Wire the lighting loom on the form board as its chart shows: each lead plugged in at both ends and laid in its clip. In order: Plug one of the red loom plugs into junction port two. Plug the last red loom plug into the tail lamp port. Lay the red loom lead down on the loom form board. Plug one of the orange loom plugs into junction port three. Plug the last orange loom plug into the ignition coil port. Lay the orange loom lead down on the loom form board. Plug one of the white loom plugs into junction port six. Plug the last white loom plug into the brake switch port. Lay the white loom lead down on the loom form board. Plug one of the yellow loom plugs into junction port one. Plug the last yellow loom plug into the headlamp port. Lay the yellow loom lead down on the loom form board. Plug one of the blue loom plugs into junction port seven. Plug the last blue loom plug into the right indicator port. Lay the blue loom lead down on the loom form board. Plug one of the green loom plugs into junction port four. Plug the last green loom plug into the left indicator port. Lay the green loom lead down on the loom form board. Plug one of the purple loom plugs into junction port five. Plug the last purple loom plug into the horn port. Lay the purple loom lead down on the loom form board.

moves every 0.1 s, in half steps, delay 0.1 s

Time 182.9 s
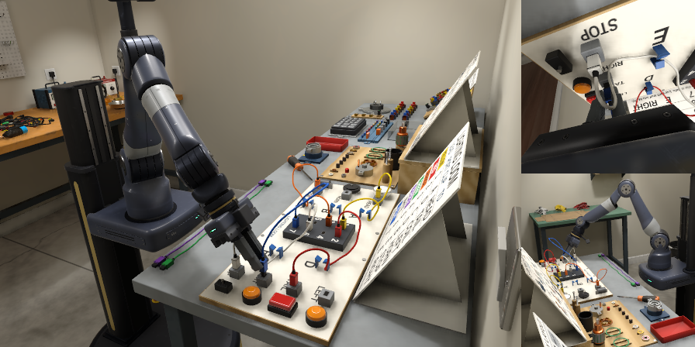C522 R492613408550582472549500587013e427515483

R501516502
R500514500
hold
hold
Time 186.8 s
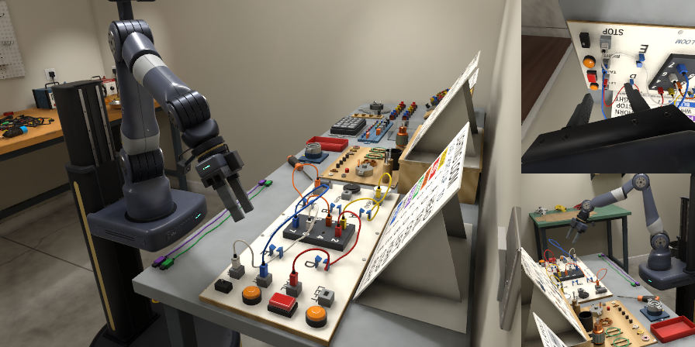C522 R485587418542585468519526595059e416506501

R506452518482474519540
R509452518481472518540
R511454517482474516540
R514452517481474518500
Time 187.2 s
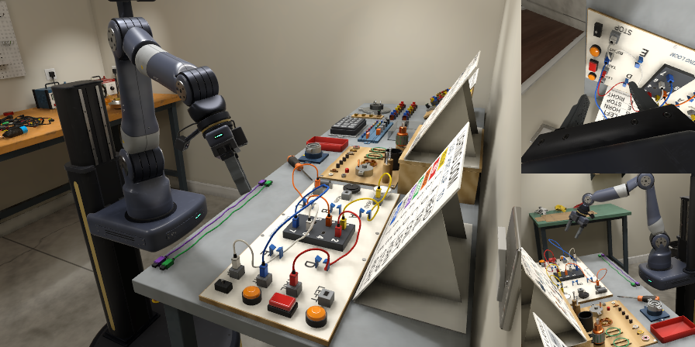C522 R487577422537586464495540591079e415504507

R515454519482472519500
R515454519482472519500
R514454517481474518500
R515452516481474518500
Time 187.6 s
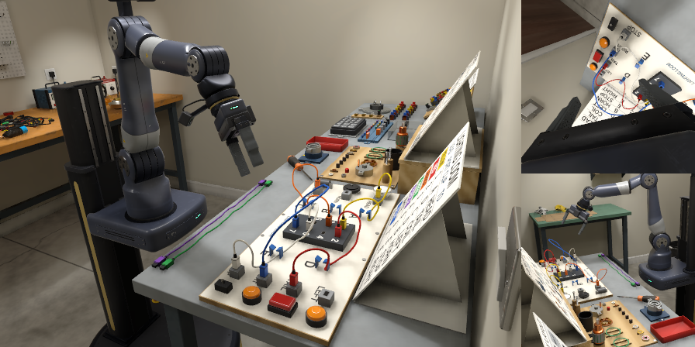C522 R491565426532585458468551580110e413504512

R515456516482476516500
R514462514486478514500
R509470511489484511500
R505480506492490506500
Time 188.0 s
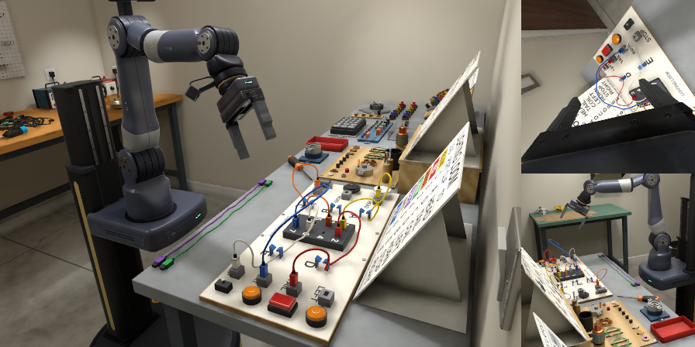C522 R493557429530583454451555567110e413503513

R502490503497496502500
hold
hold
hold
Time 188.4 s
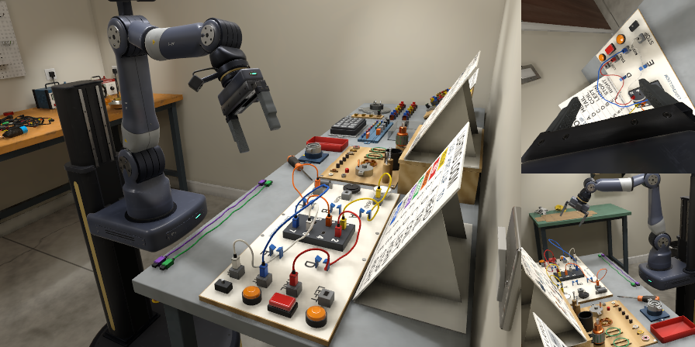C522 R494554430530583452446556563110e413503514

hold
hold
hold
R497502500
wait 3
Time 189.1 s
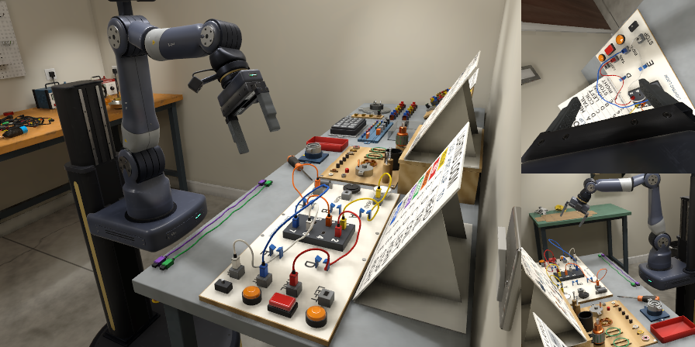C522 R494555430530583452446556563110e413503514

R523498490500496500500
R549500479500494503500
R568502469501492504500
R578500464501490504500
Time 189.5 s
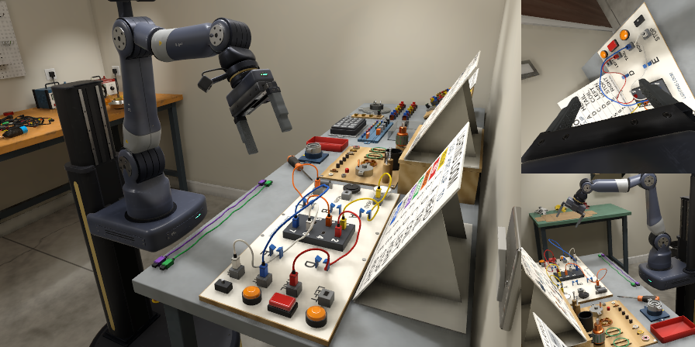C522 R501555427530583453443555561110e417504510

R584500461501490504500
R585502463501490504500
R576500468501490504500
R569498471501492504500
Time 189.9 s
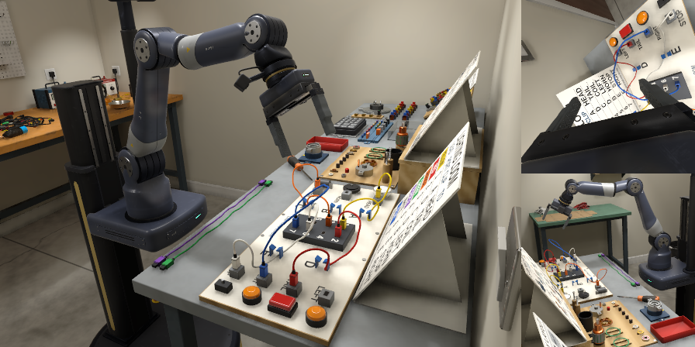C522 R519555419530585456437552558110e433511498

R554498475500494503500
R538500483498494501500
R518498491
R503496498500500500500
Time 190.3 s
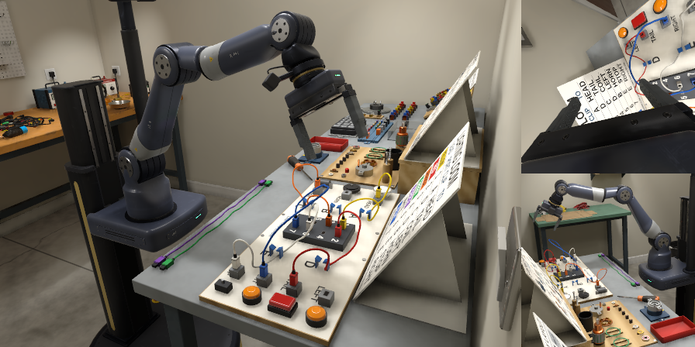C522 R530555415530586458433550554110e447522489

hold
hold
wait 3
R498496501
hold
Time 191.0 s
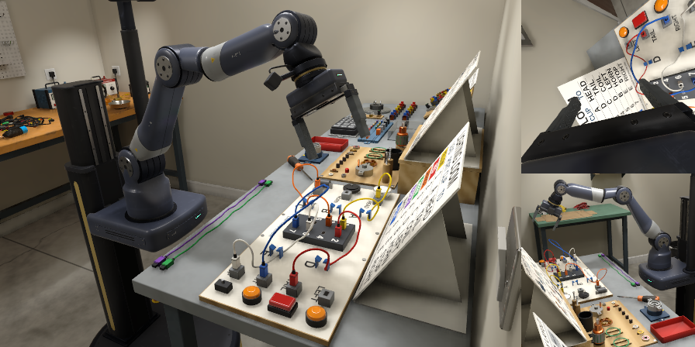C522 R530555415529586458433550555110e447522489

hold
R497498500
hold
R497498502500498500460
R495504509495494507460
R494512518491488515460
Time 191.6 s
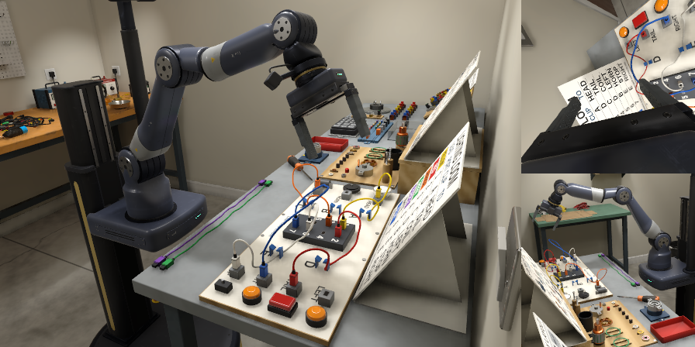C522 R530555415529586458432550554107e447522489

R493520526489484521460
R491522530487482526460
R491522530485482527460
R491522530485480527460
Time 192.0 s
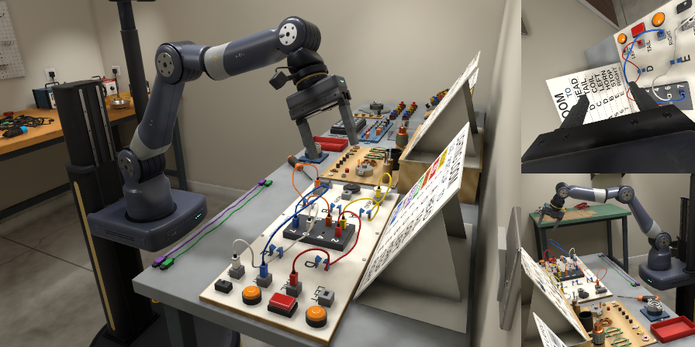C522 R529559419522586454420543542071e447520493

R491524530485480527464
R491522530485480527500
R491524527485480527500
R493530521487482526500
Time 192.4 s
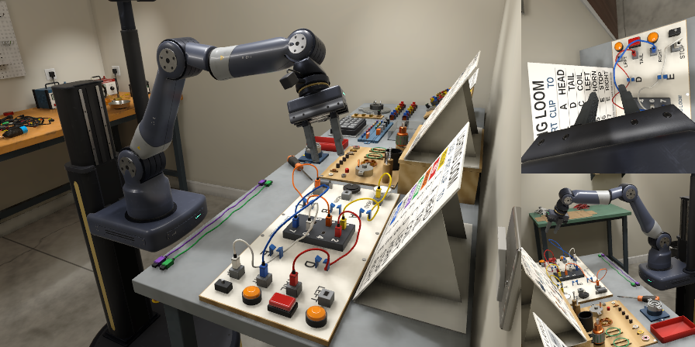C522 R528564426512584447408529525035e447518498

R495542504489488519500
R498550484494492512500
R499544476
R500532477
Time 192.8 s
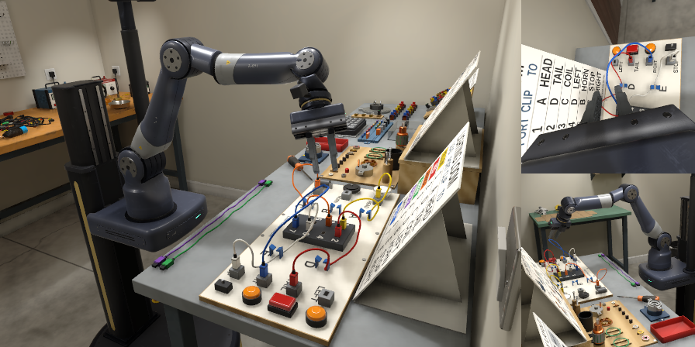C522 R527574426505581441402516513026e449519499

R499526480
R499522483
R497512490
R498502497
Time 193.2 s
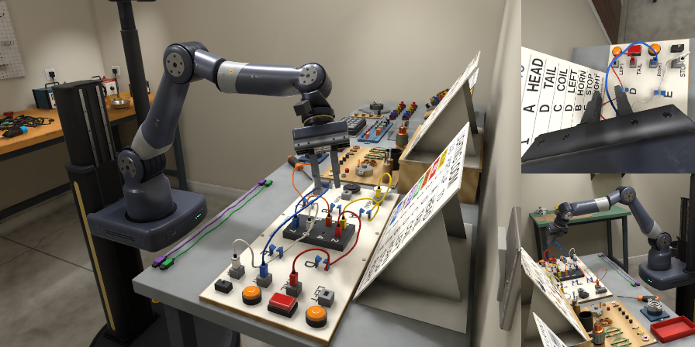C522 R527580422505581441402516513026e451521497

hold
R498498501500500500474
hold
hold
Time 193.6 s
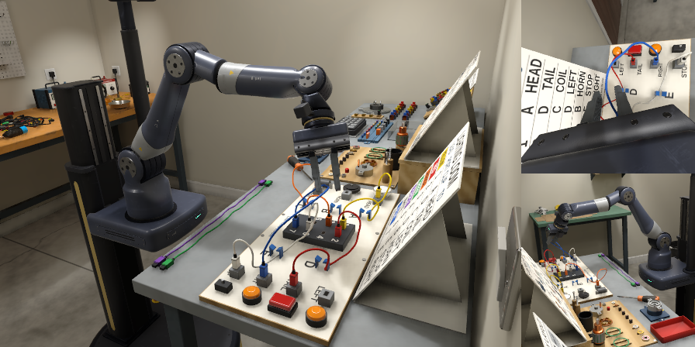C522 R527580422505581441402516513022e451521497

hold
hold
hold
hold
